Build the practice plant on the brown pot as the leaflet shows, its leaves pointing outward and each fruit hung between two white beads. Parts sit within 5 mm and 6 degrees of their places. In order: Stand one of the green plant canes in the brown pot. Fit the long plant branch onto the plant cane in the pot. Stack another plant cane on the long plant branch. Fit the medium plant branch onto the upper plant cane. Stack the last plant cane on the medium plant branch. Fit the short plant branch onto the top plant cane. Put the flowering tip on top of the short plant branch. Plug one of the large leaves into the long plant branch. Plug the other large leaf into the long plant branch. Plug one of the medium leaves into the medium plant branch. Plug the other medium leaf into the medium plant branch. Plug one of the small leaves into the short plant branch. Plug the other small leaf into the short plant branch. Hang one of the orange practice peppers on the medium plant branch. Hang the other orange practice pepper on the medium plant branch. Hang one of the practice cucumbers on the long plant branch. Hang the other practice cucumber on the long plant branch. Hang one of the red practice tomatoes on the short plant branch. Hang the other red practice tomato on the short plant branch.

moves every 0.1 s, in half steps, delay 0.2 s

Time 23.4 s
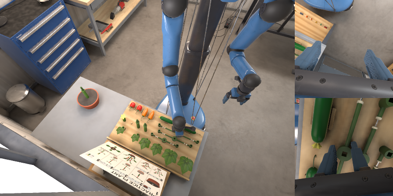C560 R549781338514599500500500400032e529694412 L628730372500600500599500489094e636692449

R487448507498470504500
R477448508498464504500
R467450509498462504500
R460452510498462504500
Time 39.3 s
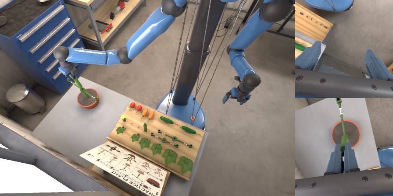C560 R378705408481597513557500582009e464670418 L628730372500600500599500489094e636692449

R500518500
R500522500
R500522500
R500522500
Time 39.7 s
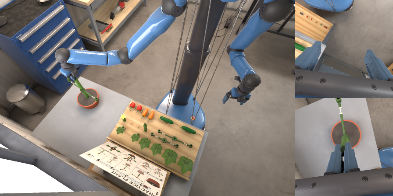C560 R378709408481597513557500582009e465671418 L628730372500600500599500489094e636692449

R503518500
R503510500
R500502500
hold
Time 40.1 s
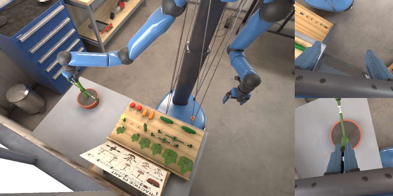C560 R378713408481597513557500582009e465672418 L628730372500600500599500489094e636692449

hold
hold
hold
R500502500
hold
hold
R500502500500500500515
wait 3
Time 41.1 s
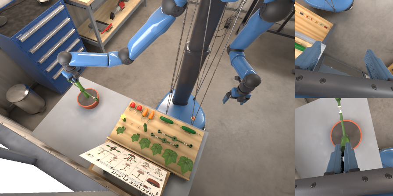C560 R378713408481597514557500582009e465672418 L628730373500600500599500489094e636692449

hold
hold
hold
hold
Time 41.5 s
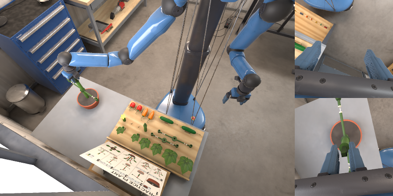C560 R378713408481597513557500582024e465672418 L628730372500600500599500489094e636692449

hold
R501490499
R504480496
R506466495
R514458492
R539460480500494503500
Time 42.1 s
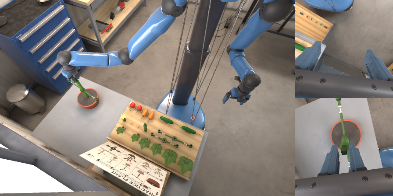C560 R378710407481597513557500582024e465672418 L628730372500600500599500489094e636692449

R566472466500490506500
R584494458500492506500
R592514455498494504515
R594526454
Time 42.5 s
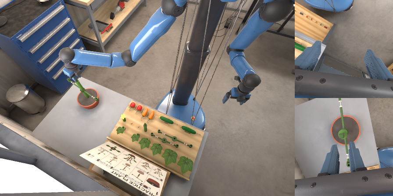C560 R389703402477597512554502584024e475679416 L628730373500600500599500489094e636692449

R592532455499496501500
R592534455
R592536455496498498500
R592536455496498498500
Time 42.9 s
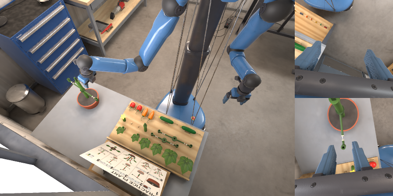C560 R409709392474596510551504586039e491688416 L628730372500600500599500489094e637692449

R592536455497496497500
R591536454496496496500
R589536455496498496500
R591536457496498496500
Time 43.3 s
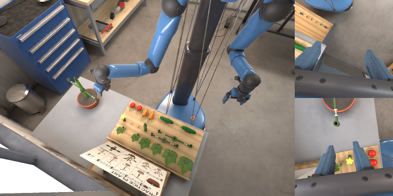C560 R429716382475597508549506587039e506693419 L628730372500600500599500489094e636692449

R591538457496498496500
R591538457496498493500
R591538457496498493500
R591538457497500494500
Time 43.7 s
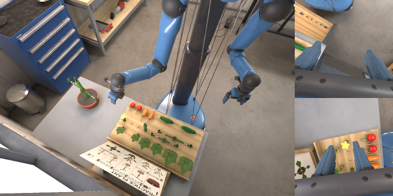C560 R449725372478597505548507588039e516696423 L628730372500600500599500489094e636692449

R591538457497500494500
R591540457497498491500
R589542458499498490500
R589540458499500493500
